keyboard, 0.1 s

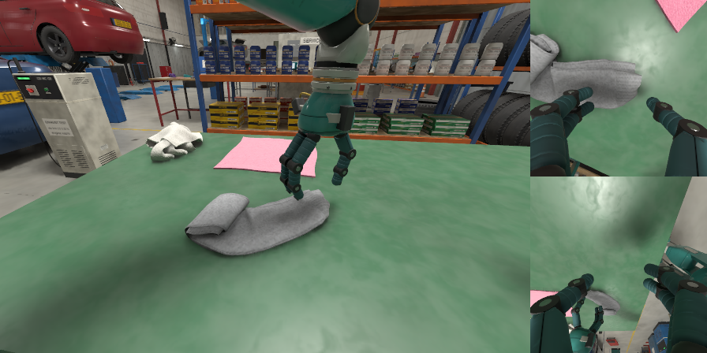R 341 71 160, -30 96 2, -8 0 -100, 70, tips 0 -44 145, 12 43 147, -12 43 147. L 89 178 306, -3 100 -2, 90 4 43, 75, tips 0 49 146, 12 -44 147, -12 -43 147. Base. Head 6 29. Camera 1060, 0 48 88, 100 0 0

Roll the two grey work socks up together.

R> x1 L> a1 f4 x5 thumb 0 7 0 index 0 -1 0
